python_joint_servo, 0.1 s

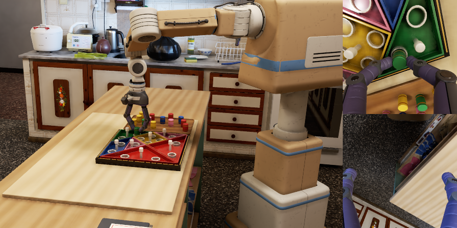R joints 125 1 -106 78 -84 37 74, 400 -89 1172, 0 0 -100, 0 100 0, 126, tips 0 -74 146, 0 74 147. L joints 94 82 -121 103 -63 -6 -38, 261 523 896, 1 0 -100, 84 55 1, 16, tips 0 16 146, 0 -17 146. Torso joints 594. Base. Camera -1087 1093 1430, 84 -45 -31, -46 -89 3
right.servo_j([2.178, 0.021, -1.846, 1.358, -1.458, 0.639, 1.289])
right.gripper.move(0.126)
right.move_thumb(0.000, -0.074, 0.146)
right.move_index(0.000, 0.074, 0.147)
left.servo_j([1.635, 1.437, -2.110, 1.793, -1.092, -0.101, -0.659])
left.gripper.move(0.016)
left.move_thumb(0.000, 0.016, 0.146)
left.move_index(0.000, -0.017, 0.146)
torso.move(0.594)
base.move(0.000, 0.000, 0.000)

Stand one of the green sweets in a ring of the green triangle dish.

right.servo_j([2.178, 0.021, -1.846, 1.359, -1.458, 0.639, 1.289])
left.servo_j([1.620, 1.430, -2.115, 1.784, -1.069, -0.103, -0.662])
left.gripper.move(0.002)
left.move_thumb(0.000, 0.009, 0.143)
left.move_index(0.000, -0.006, 0.142)
